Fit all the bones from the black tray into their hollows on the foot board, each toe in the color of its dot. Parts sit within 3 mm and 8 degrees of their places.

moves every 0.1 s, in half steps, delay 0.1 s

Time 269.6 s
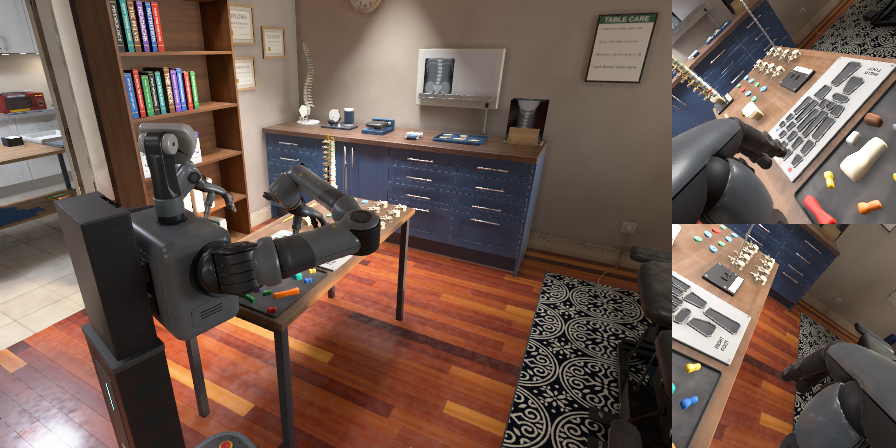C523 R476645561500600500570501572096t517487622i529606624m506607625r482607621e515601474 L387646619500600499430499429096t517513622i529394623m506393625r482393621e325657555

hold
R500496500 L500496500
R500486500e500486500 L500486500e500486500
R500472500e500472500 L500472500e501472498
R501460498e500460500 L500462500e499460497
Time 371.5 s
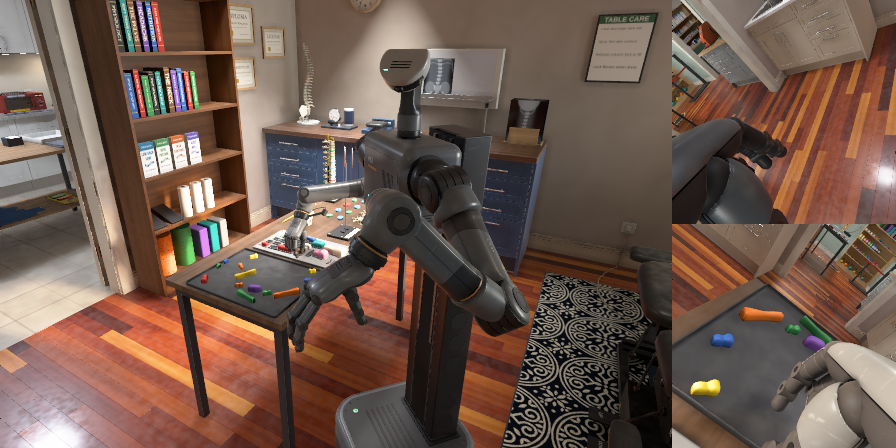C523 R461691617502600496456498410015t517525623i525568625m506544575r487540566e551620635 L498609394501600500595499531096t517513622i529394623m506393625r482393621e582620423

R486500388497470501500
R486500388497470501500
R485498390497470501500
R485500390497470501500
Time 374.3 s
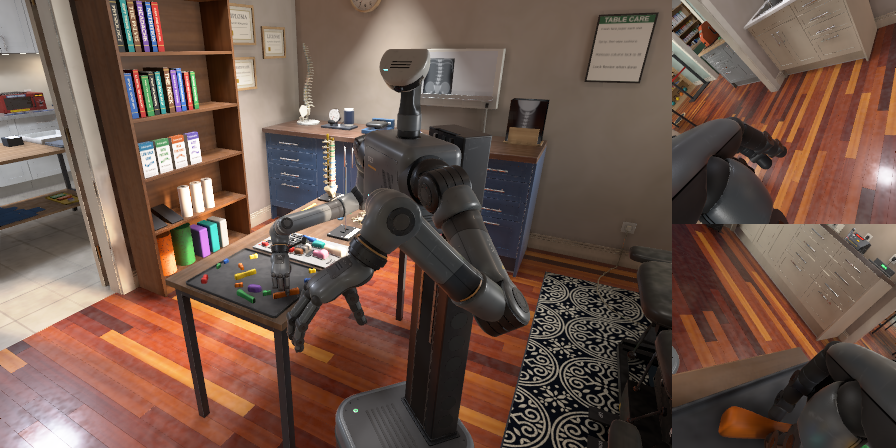C523 R455701568503600494502494400000t516533623i524555624m506544573r487540565e528632628 L498609394501600500595499531096t517513622i529394623m506393625r482393621e582620423

R498468513500504500500t502513496i499489495m500500497r500500497
R500460527500508500500i499489496m500500497r500500497
R499460553502514501500m500500497r500500497e531482518
R497464579500522500500m500500497r500500497
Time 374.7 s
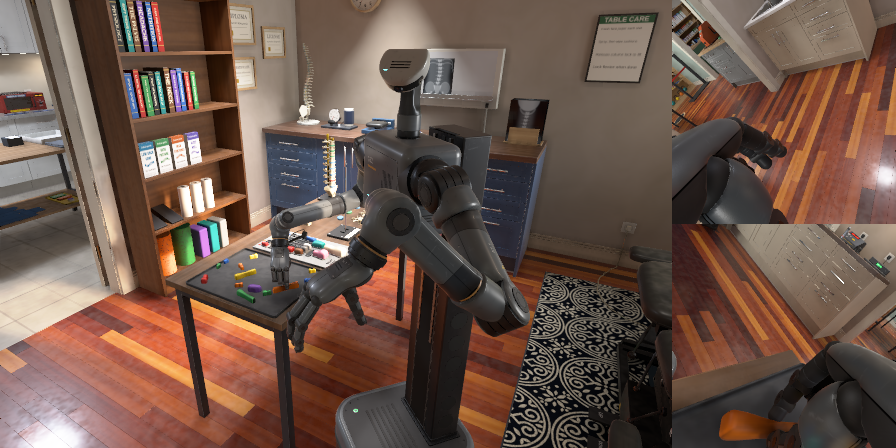C523 R454694572502600494498494400000t515534623i524555624m506544569r487540561e532629631 L498609394501600500595499531096t517513622i529394623m506393625r482393621e582620423

R495474602500528500500
R494486617500532500500t504512496m500500497r500501498
R493494623501534498500
R492498625501534498500
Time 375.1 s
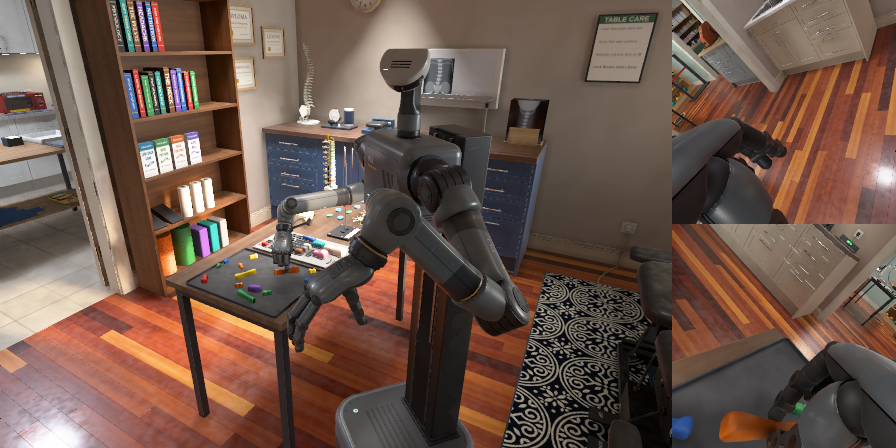C523 R453689595501600494476494403000t515534623i524555624m506544566r487541558e541623635 L498609394501600500595499531096t517513622i529394623m506393625r482393621e583620423

R492500625502534501500m500501498r500501499
R493502623502534501500
R495500624500534500500
R495500624500536500500
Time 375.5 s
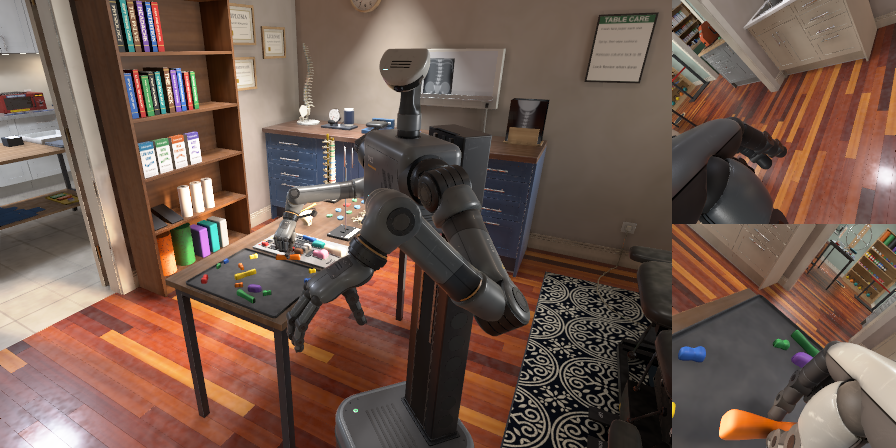C523 R451689622500600494452495413000t516534623i524555625m506545563r487542557e545621637 L498609394501600500595499531096t517513622i529394623m506393625r482393621e583620423

R494502622500534500500
R494504622502534501500
R493508615502532501500
R494516599500528500500
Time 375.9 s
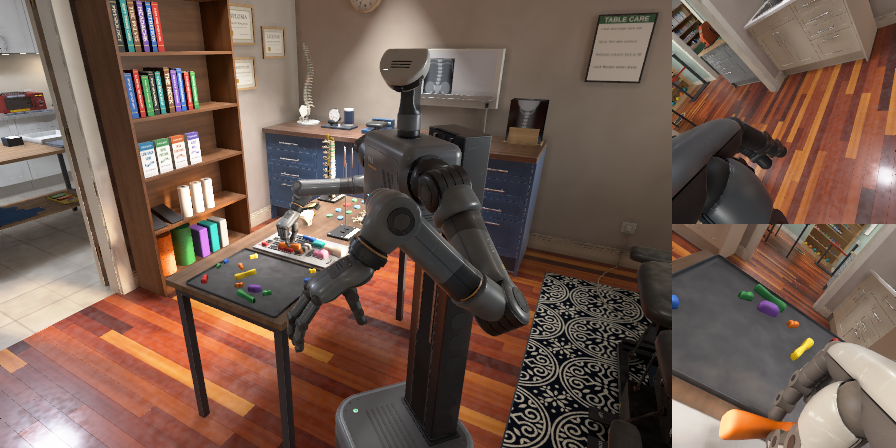C523 R450690649498600494431494428000t516534623i524555625m506545563r487542557e542620638 L498609394501600500595499531096t517513622i529394623m506393625r482393621e583620423

R496528572500520500500
R498532541503512499500
R498522517
hold
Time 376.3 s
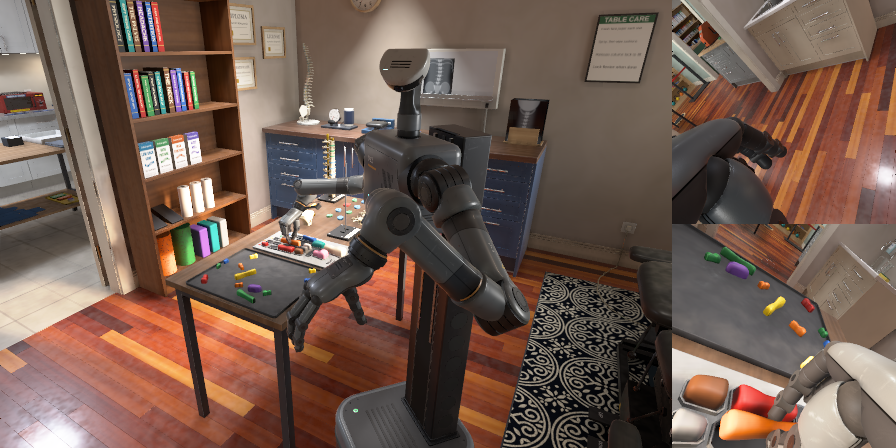C523 R449696663498600494422495438000t516534623i524555625m506545563r487542557e537621638 L498609394501600500595499531096t517513622i529394623m506393625r482393621e583620423

R500500500500500500500
hold
hold
R499500497504508500500
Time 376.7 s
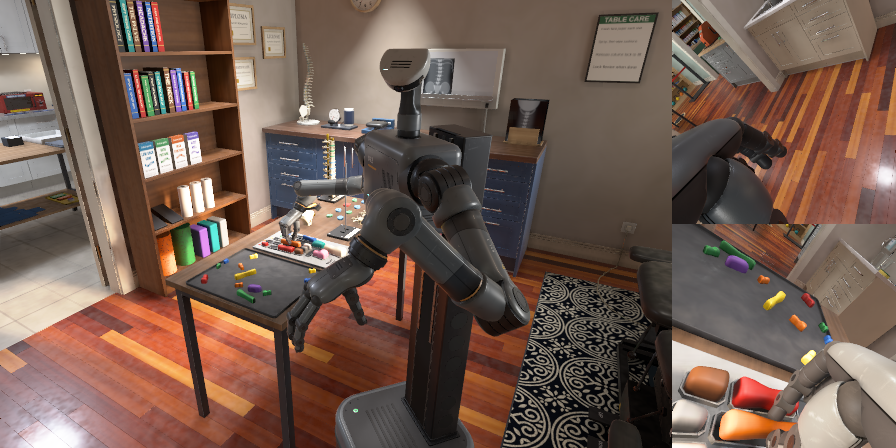C523 R449696663498600494422495438000t516534623i524555625m506545563r487542557e537622638 L498609394501600500595499531096t517513622i529394623m506393625r482393621e583620423

R500504496507514499500
R502508496505510498500
R503512499
R500514500
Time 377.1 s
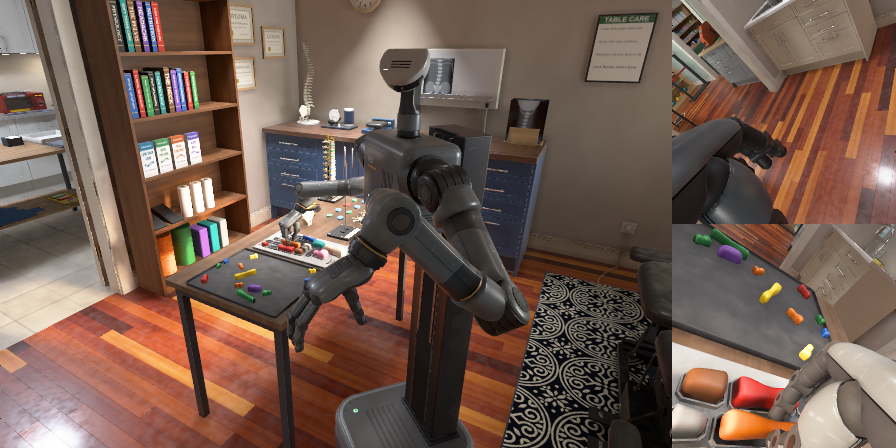C523 R449697662498600498418497443000t516534623i524555625m506545563r487542557e539622637 L498609394501600500595499531096t517513622i529394623m506393625r482393621e583620423

R500516500
hold
R500502500
hold
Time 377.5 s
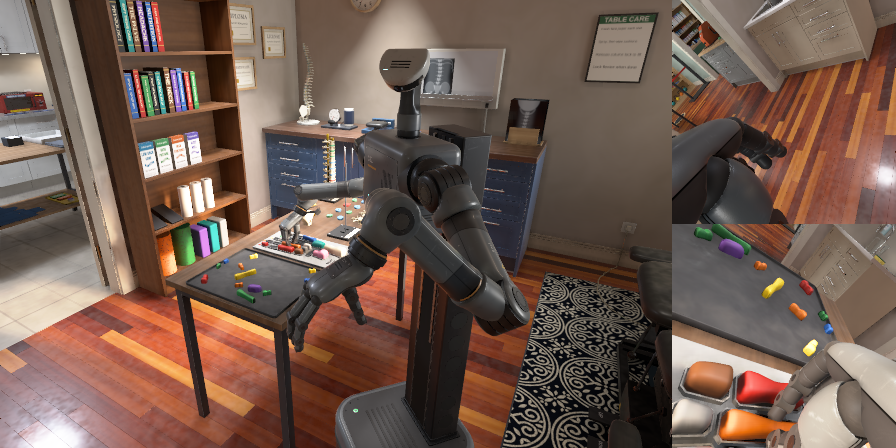C523 R449700662498600498418497443000t516534623i524555625m506545563r487542557e539623636 L498609394501600500595499531096t517513622i529394623m506393625r482393621e583620423

hold
Rt503509498i499491497
Rt501503499i500497499
Rt500499500i500501500
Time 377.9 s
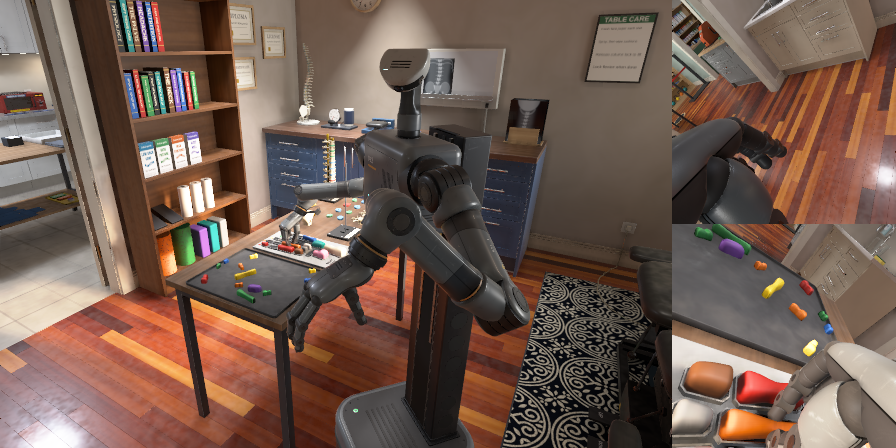C523 R449700662498600498418497443000t516534623i524556625m506545563r487542557e539623636 L498609394501600500595499531096t517513622i529394623m506393625r482393621e583620423

Rt500499500i500501500
Rt500498500i500502500
R500500500t500498500i500502500
R500492500t500498500i500502500
R500484500i500502500m500500501
R500478500t501500500i500503500m500499505r500499505
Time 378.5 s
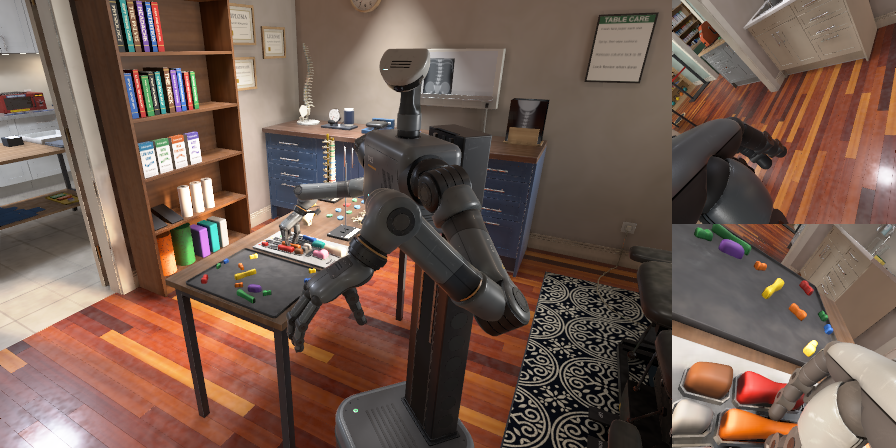C523 R449699662498600498418497443005t515531623i525559625m506545563r487542557e539622637 L498609394501600500595499531096t517513622i529394623m506393625r482393621e583620423

R501476498i500503500m500498507
R501484498m500499508r500499505
R500494500m500500506r500499505
Rm500501504r500499504
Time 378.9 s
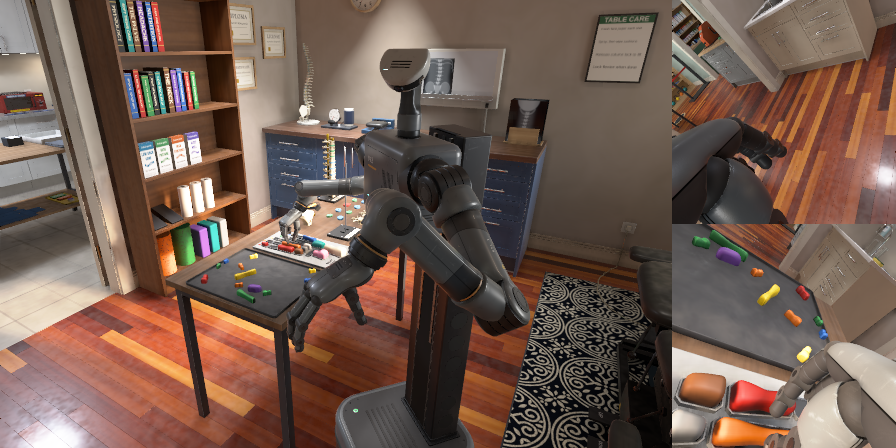C523 R449695662498600498418497443005t516531623i525562625m506543571r487541562e541621637 L498609394501600500595499531096t517513622i529394623m506393625r482393621e583620423

Rr500500503
R500498500t500496500i500504500m500500501
R499490493t500494500i500506500m500500501r500500501
R495482482
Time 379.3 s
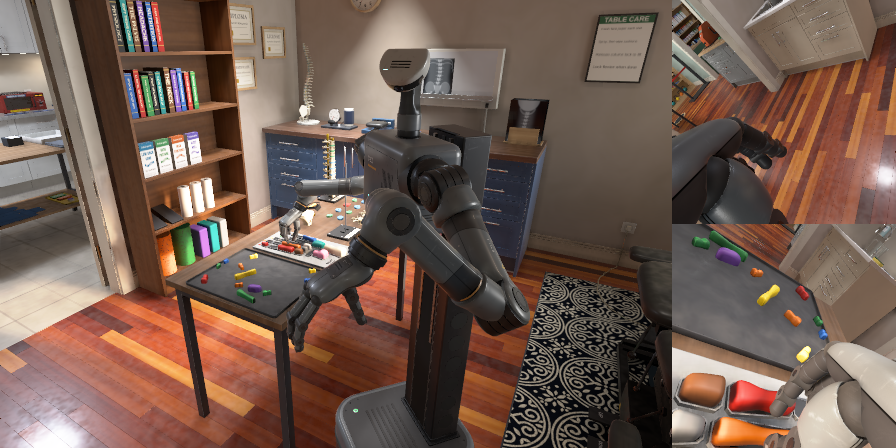C523 R449694662498600498418497443008t516529623i525564625m506544574r487540566e541621637 L498609394501600500595499531096t517513622i529394623m506393625r482393621e583620423

R487484463500502500500
R481490439
R473494413499504502500
R467498395
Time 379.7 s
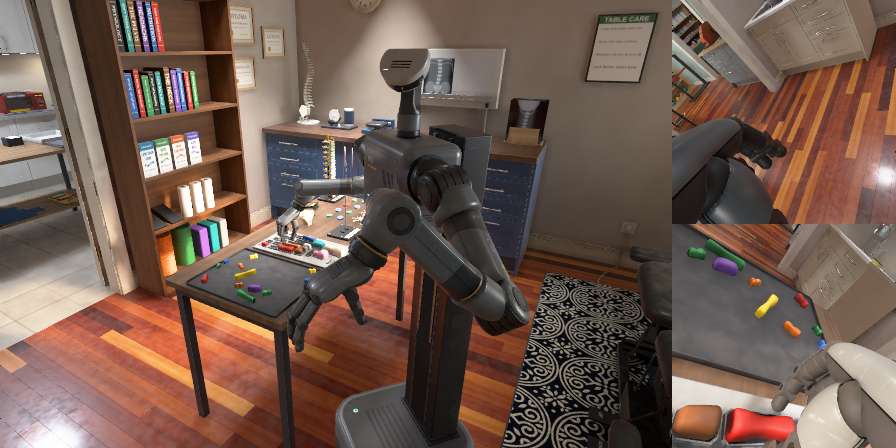C523 R446691652498600498417497444014t516525623i525568625m506544575r487540567e544622636 L498609394501600500595499531096t517513622i529394623m506393625r482393621e583620423

R463500384497504501500
R463500384497504501500
R462500386499504502500
R462500386499504502500
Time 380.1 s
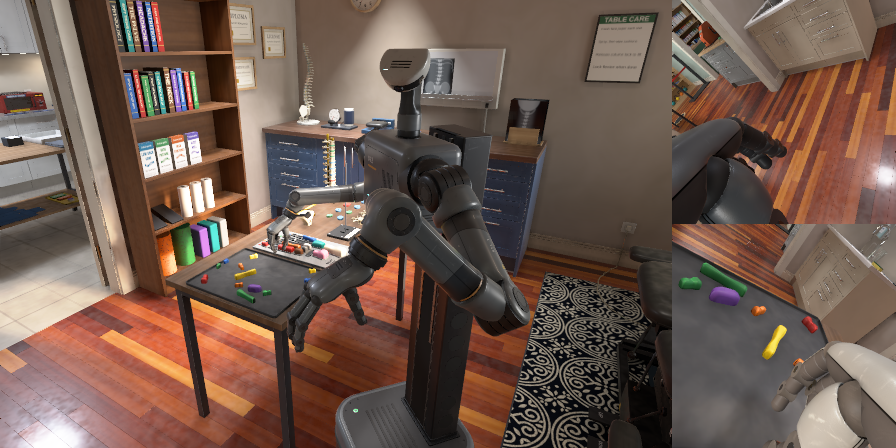C523 R438691627497600497415496447014t516525623i525568625m506544575r487540567e544627631 L498609394501600500595499531096t517513622i529394623m506393625r482393621e583620423

R464500387498506499500
R465500385
R463500384499504502500
R462500386499504502500
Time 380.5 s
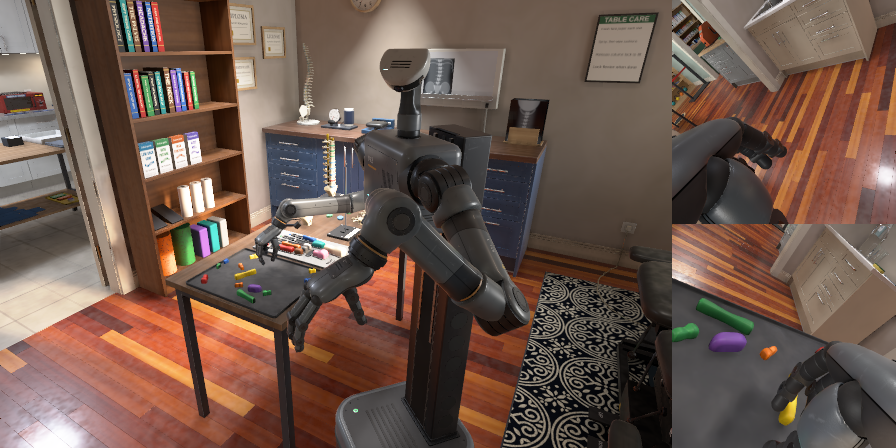C523 R430691603498600496414496450014t516525623i525568625m506544575r487540567e538635622 L498609394501600500595499531096t517513622i529394623m506393625r482393621e583620423

R464500387499504502500e466540437
R464500387499504502500
R467504395497504501500
R472508408499504502500
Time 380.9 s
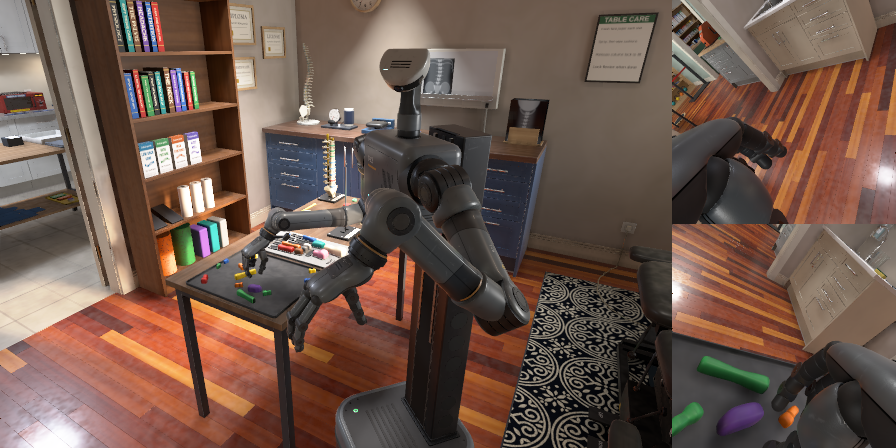C523 R422691578496600496412495453014t516525623i525568625m506544575r487540567e530643609 L498609394501600500595499531096t517513622i529394623m506393625r482393621e583620423

R480518432500504500500
R487524458
R494516479
R498506495
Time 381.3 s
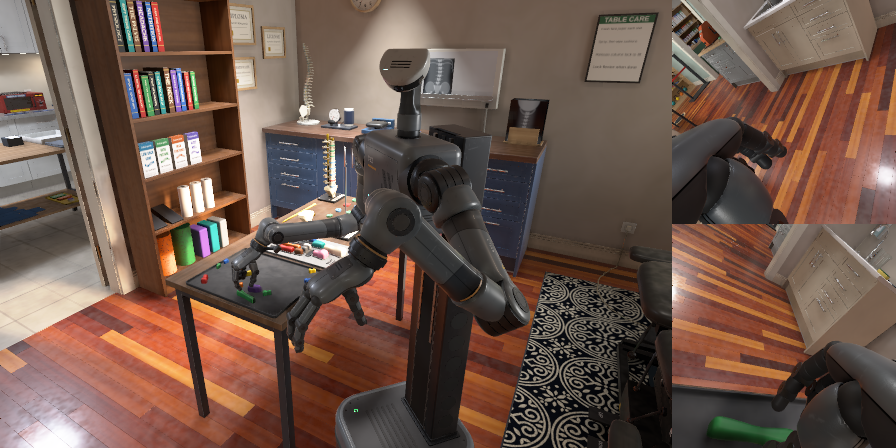C523 R418695565497600495411495455014t516525623i525568625m506544575r487540567e526645602 L498609394501600500595499531096t517513622i529394623m506393625r482393621e583620423

hold
hold
R501514503t501502501i500497500
R501526503t501504501i500495500
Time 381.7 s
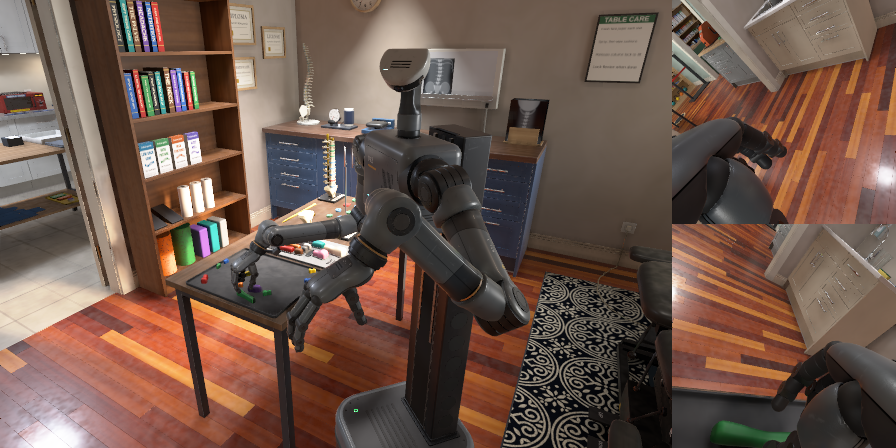C523 R418696565496600495411494455014t516525623i525568625m506544575r487540567e526645602 L498609394501600500595499531096t517513622i529394623m506393625r482393621e583620423

R500528500
R500522500t500505500i500495500
R500512500t500506500i500495500
Ri500495500
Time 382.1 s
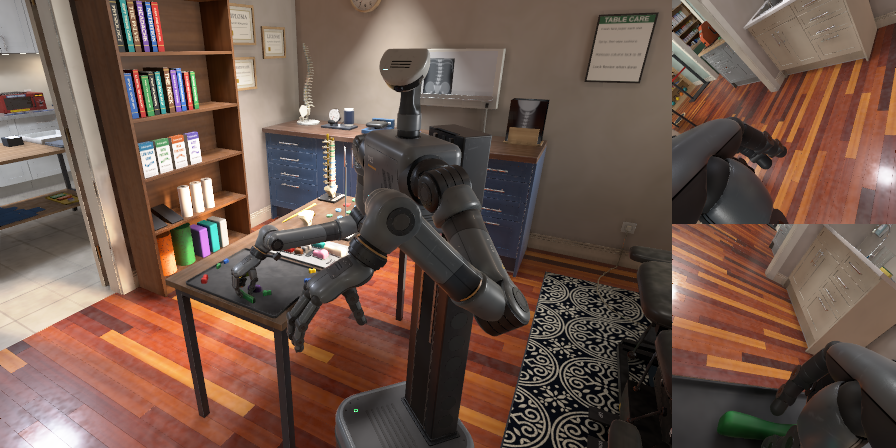C523 R418701565496600495411495455007t517530624i525562625m506544575r487540567e526645601 L498609394501600500595499531096t517513622i529394623m506393625r482393621e583620423

Rt500505500i500495500
Rt500506500i500495500
Rt500502499i500498499
Rt501506497i500494497m500500499r500500499
